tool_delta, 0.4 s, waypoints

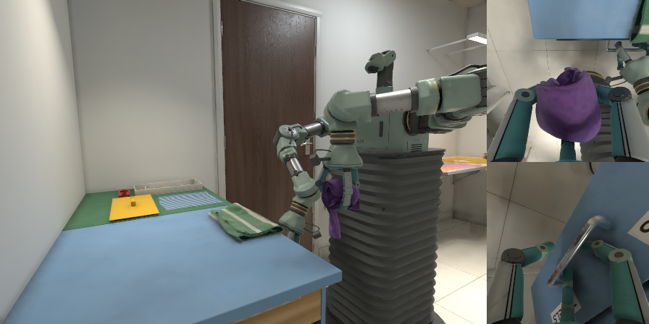R 113 407 801, -45 86 -22, -78 -50 -37, 49, tips 0 -32 146, 28 16 147, -28 16 147. L 250 179 628, 0 100 0, -82 0 57, 31, tips 0 28 146, 18 -11 147, -18 -11 147. Base. Camera 1104, 0 11 99, 100 2 0

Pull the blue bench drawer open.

R500500500500500500487t500507500i493496500m506496500 L500500500500500500499t500499500i500500500m500500500 B500500500
